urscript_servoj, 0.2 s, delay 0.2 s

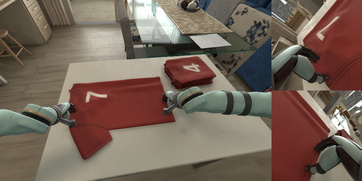R joints 62 72 -67 128 58 -82 104, 478 -215 16, 0 0 -100, 100 2 0, 46, tips 13 10 104, 17 68 105, 3 68 105. L joints 80 75 -91 130 53 -76 117, 472 215 13, 1 0 -100, -100 -2 -1, 45, tips 12 -11 104, 18 -68 105, 3 -68 105. Torso joints 173. Base. Head -8 38. Camera 188 -13 504, 63 -11 -77, -14 -99 3
servoj([1.0738, 1.2605, -1.1651, 2.2400, 1.0036, -1.4287, 1.8160]) # right
rq_move(110) # right
set_thumb([0.013, 0.010, 0.104]) # right
set_index([0.017, 0.068, 0.105]) # right
set_middle([0.003, 0.068, 0.105]) # right
servoj([1.4039, 1.3006, -1.5880, 2.2668, 0.9191, -1.3193, 2.0413]) # left
rq_move(113) # left
set_thumb([0.012, -0.011, 0.104]) # left
set_index([0.018, -0.068, 0.105]) # left
set_middle([0.003, -0.068, 0.105]) # left
set_torso([0.173])
set_base([0.000, 0.000, 0.0000])
set_head([-0.1393, 0.6649])

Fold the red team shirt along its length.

servoj([1.0698, 1.2570, -1.1662, 2.2360, 0.9971, -1.4256, 1.8149]) # right
servoj([1.4014, 1.2985, -1.5887, 2.2654, 0.9177, -1.3183, 2.0416]) # left
rq_move(110) # left
set_thumb([0.013, -0.011, 0.105]) # left
set_index([0.018, -0.069, 0.105]) # left
set_middle([0.004, -0.069, 0.106]) # left
set_base([0.000, 0.000, 0.0002])
